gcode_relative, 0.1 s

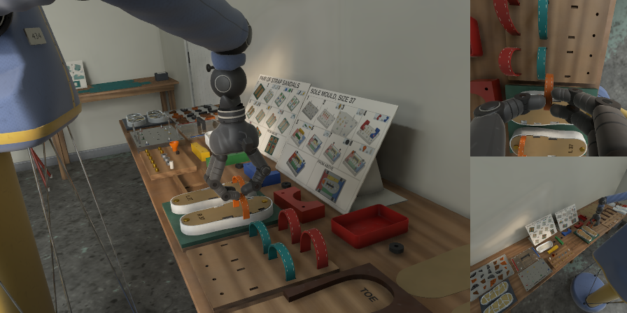R 618 -280 93, 0 0 -100, -96 -27 0, 8, tips 0 -16 159, 15 14 160, -15 14 160. Base. Camera 589 -1138 474, 3 95 -32, 99 -6 -9

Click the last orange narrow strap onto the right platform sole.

G91 G1 X9.4 Y20.1 Z0.5 A-0.2 B-0.1 C0.4 S0.0
